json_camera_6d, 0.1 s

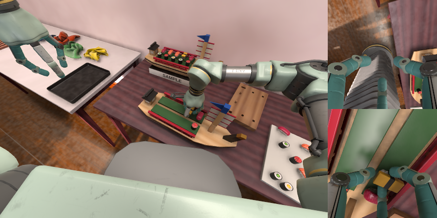R 130 15 600, 0 58 81, 53 -69 49, 30, tips 0 -23 147, 20 11 147, -20 11 147. L -340 -125 373, 0 59 81, 20 -79 58, 46, tips 0 31 146, 27 -16 147, -26 -16 147. Base. Camera 587, 0 -59 -81
{"right": {"position": [0.130, 0.015, 0.600], "rotation": [-0.848, -0.430, 0.310, 0.530, -0.692, 0.490], "gripper": 0.030, "thumb": [0.000, -0.023, 0.147], "index": [0.020, 0.011, 0.147], "middle": [-0.020, 0.011, 0.147]}, "left": {"position": [-0.340, -0.125, 0.373], "rotation": [-0.980, -0.158, 0.118, 0.197, -0.792, 0.578], "gripper": 0.046, "thumb": [0.000, 0.031, 0.146], "index": [0.027, -0.016, 0.147], "middle": [-0.026, -0.016, 0.147]}, "base": [0.000, 0.000, 0.000]}

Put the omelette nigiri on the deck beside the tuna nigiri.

{"right": {"position": [0.130, 0.001, 0.583], "rotation": [-0.845, -0.433, 0.313, 0.534, -0.690, 0.488], "gripper": 0.034, "thumb": [0.000, -0.025, 0.147], "index": [0.021, 0.012, 0.147], "middle": [-0.021, 0.012, 0.147]}, "left": {"position": [-0.340, -0.125, 0.373], "rotation": [-0.980, -0.158, 0.118, 0.197, -0.792, 0.578], "gripper": 0.046, "thumb": [0.000, 0.031, 0.147], "index": [0.027, -0.016, 0.147], "middle": [-0.027, -0.016, 0.147]}, "base": [0.000, 0.000, 0.000]}
